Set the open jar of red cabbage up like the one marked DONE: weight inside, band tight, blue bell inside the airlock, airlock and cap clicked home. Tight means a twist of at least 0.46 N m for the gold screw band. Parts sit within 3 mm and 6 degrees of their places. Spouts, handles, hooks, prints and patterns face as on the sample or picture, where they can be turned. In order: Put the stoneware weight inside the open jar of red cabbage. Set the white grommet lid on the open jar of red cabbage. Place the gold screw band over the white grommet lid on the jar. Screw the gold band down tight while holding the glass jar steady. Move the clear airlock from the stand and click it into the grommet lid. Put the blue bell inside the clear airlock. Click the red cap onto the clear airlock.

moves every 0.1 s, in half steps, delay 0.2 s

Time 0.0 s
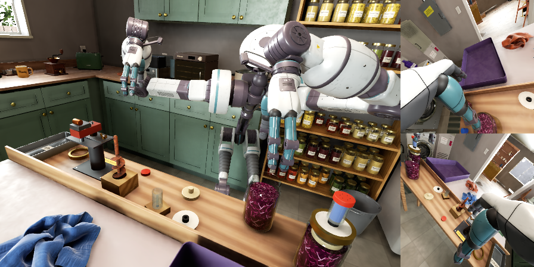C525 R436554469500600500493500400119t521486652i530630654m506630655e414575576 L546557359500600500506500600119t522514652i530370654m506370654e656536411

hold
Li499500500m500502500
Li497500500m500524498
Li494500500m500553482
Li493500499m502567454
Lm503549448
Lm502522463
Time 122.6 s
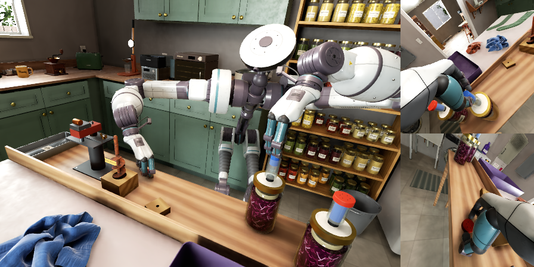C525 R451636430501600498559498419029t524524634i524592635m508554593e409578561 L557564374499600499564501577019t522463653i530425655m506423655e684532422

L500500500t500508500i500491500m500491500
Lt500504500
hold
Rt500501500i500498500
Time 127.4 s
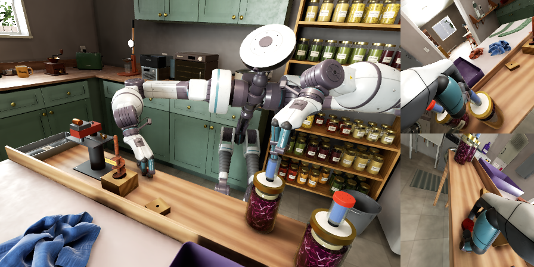C525 R451636430501600498559498419019t524531633i526584634m509555579e409578561 L558571373490599487565516574000t529446600i526440654m508446593e692539425

L504504498
L504504498
hold
L500500500i500501500
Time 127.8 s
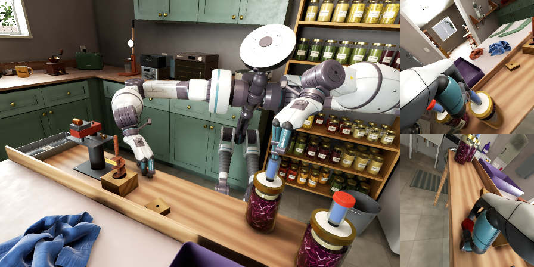C525 R451636430501600498559498419019t524531633i526584634m509555579e409578561 L559571373490599487565516574000t529446600i526440654m508446593e693540425

L500496500
L500486498
L498474496
L493464495
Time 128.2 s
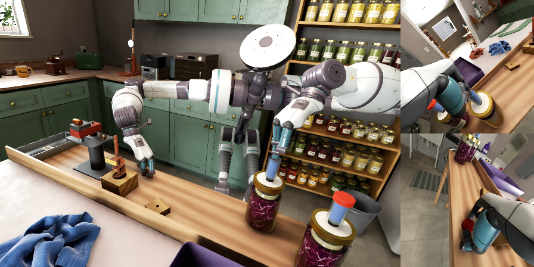C525 R451636430501600498559498419019t524531633i526584634m509555579e409578561 L559570373490599487565516574000t529445600i526441654m508446593e693540425

L487460491e484474498
L486464485
L486474485
L491486489
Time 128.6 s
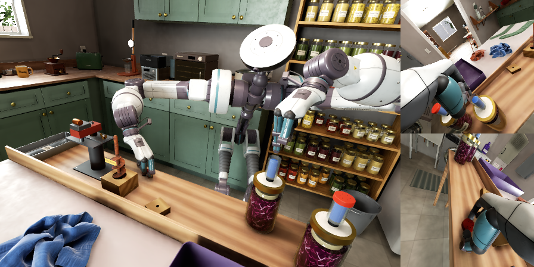C525 R451636430501600498559498419019t524531633i526584634m509555579e409578561 L558563372490599487565516574000t529445600i526441653m508446593e691536425

L496496496
hold
hold
hold
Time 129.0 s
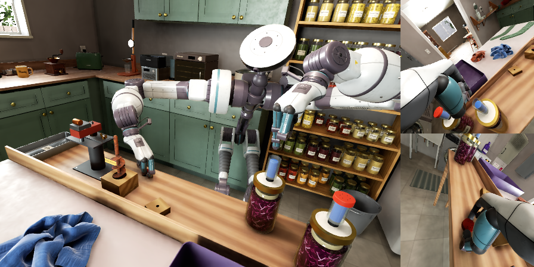C525 R451636430501600498559498419019t525531633i526584634m509555579e409578561 L556560371490599488565516574000t529445600i526441653m508446593e689534424

hold
hold
L500502498
hold
L498502496
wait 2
R513488493 L523500510
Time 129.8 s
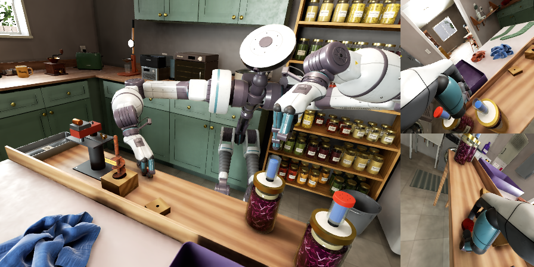C525 R451636430501600498559498419019t525531633i526584634m509555579e409578561 L556560370490599487565516574000t529445600i526441653m508446593e689534424

R529468485 L549500523
R552448474498500498500 L576500536e571508545
R569438466 L593500542e582512556
R576436460498500498500 L599498546e587518563
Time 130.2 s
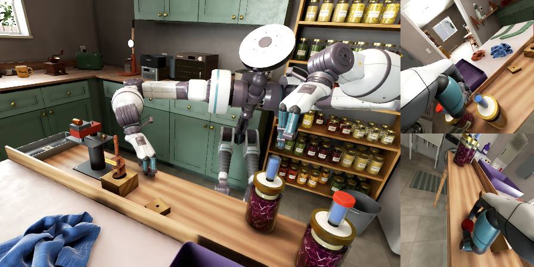C525 R455632428501600498559498419018t525531633i526584635m509555579e409577559 L562561373490599487565516574000t529445600i526441653m508446593e693536426

R578438457498500498500 L599500546e588522569
R580442457498500496500 L597502546e582520574
R580442457496500496500 L595500546e576524574
R580440457496500496500 L585500541e566518571
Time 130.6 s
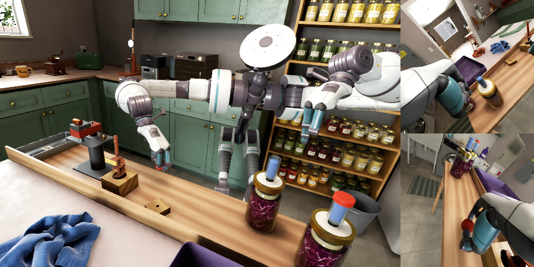C525 R471619420503600497559496419019t525531633i526584635m509555579e406572547 L583560383490599487565517574000t529445600i526441653m508446593e711539439

R582440457496500496500 L572500535e553518561
R582444457 L555500524e539514548
R580446455496500496500 L538502516
R580444455496500496500 L519500508
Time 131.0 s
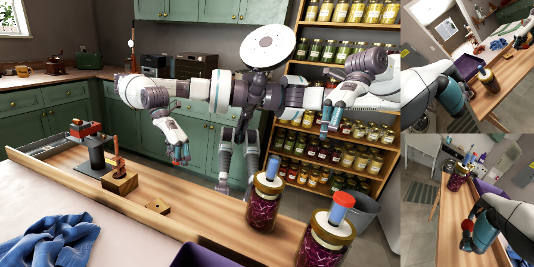C525 R488606411505600494558492419019t525531633i526584635m509555579e405565530 L600560391490599487565517574000t529445600i526441653m508446593e725543454

R580444457496500496500 L506500503
R582444455496500496500
R582446455496500496500e523458415
R584446457496500496500
